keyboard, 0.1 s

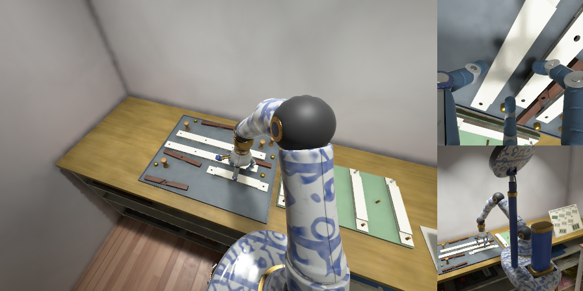R 89 704 430, 0 100 0, 35 0 94, 67, tips 0 -42 147, 36 21 147, -35 21 146. Base. Camera 773, 0 78 63, 100 0 0

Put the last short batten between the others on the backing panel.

> f5 x1
